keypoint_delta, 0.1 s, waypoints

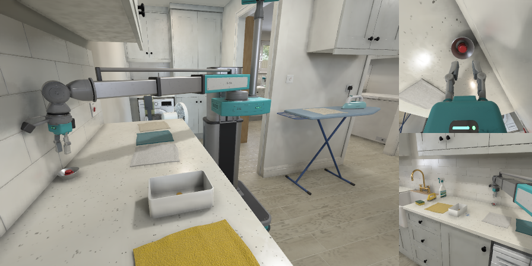R -473 245 571, -11 99 -3, -96 -10 27, 25. Camera 1260, 0 31 95, 100 1 0

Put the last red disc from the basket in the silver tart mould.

R512500510540504489463497511
